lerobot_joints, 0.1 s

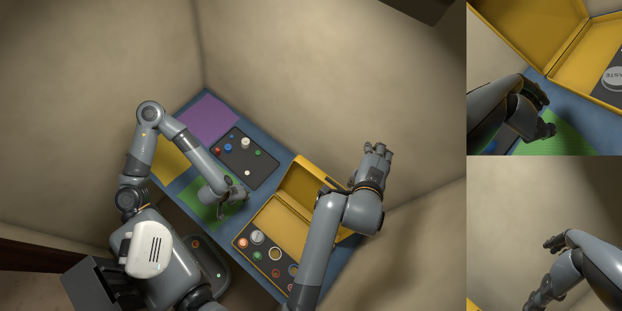R joints -30 145 61 79 122 -44 17, 648 -205 565, 44 16 -88, 83 29 47, 96, tips 17 -13 122, 29 106 123, 6 107 125, -18 107 121. L joints 107 63 -98 133 -119 61 -90, 408 28 109, 1 -1 -100, -97 26 -2, 34, tips 17 -22 124, 26 -72 125, 6 -72 125, -13 -40 67. Torso joints 580. Camera 189 -209 1261, 27 33 -91, 77 -63 0
{"right_j1.pos": -30.3, "right_j2.pos": 145.1, "right_j3.pos": 60.8, "right_j4.pos": 79.3, "right_j5.pos": 121.5, "right_j6.pos": -44.3, "right_j7.pos": 16.7, "right_grip.pos": 100, "right_thumb_x.pos": 16.8, "right_thumb_y.pos": -12.7, "right_thumb_z.pos": 122.0, "right_index_x.pos": 29.1, "right_index_y.pos": 106.0, "right_index_z.pos": 123.5, "right_middle_x.pos": 5.6, "right_middle_y.pos": 106.9, "right_middle_z.pos": 124.6, "right_ring_x.pos": -18.0, "right_ring_y.pos": 106.8, "right_ring_z.pos": 121.1, "left_j1.pos": 106.8, "left_j2.pos": 63.0, "left_j3.pos": -98.2, "left_j4.pos": 133.4, "left_j5.pos": -119.2, "left_j6.pos": 60.9, "left_j7.pos": -90.0, "left_grip.pos": 36, "left_thumb_x.pos": 17.0, "left_thumb_y.pos": -21.5, "left_thumb_z.pos": 123.8, "left_index_x.pos": 25.8, "left_index_y.pos": -72.1, "left_index_z.pos": 124.5, "left_middle_x.pos": 5.6, "left_middle_y.pos": -72.5, "left_middle_z.pos": 125.0, "left_ring_x.pos": -13.1, "left_ring_y.pos": -40.4, "left_ring_z.pos": 66.6, "t1.pos": 580.4}

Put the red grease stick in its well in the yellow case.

{"right_j1.pos": -30.3, "right_j2.pos": 145.1, "right_j3.pos": 60.8, "right_j4.pos": 79.3, "right_j5.pos": 121.5, "right_j6.pos": -44.3, "right_j7.pos": 16.7, "right_grip.pos": 100, "right_thumb_x.pos": 16.8, "right_thumb_y.pos": -12.6, "right_thumb_z.pos": 122.0, "right_index_x.pos": 29.1, "right_index_y.pos": 105.9, "right_index_z.pos": 123.5, "right_middle_x.pos": 5.6, "right_middle_y.pos": 106.9, "right_middle_z.pos": 124.6, "right_ring_x.pos": -18.0, "right_ring_y.pos": 106.8, "right_ring_z.pos": 121.1, "left_j1.pos": 106.3, "left_j2.pos": 69.1, "left_j3.pos": -99.8, "left_j4.pos": 134.4, "left_j5.pos": -119.1, "left_j6.pos": 63.0, "left_j7.pos": -89.1, "left_grip.pos": 36, "left_thumb_x.pos": 16.9, "left_thumb_y.pos": -21.7, "left_thumb_z.pos": 123.8, "left_index_x.pos": 25.9, "left_index_y.pos": -72.0, "left_index_z.pos": 124.5, "left_middle_x.pos": 5.6, "left_middle_y.pos": -72.5, "left_middle_z.pos": 125.0, "left_ring_x.pos": -13.1, "left_ring_y.pos": -40.4, "left_ring_z.pos": 66.7, "t1.pos": 580.4}
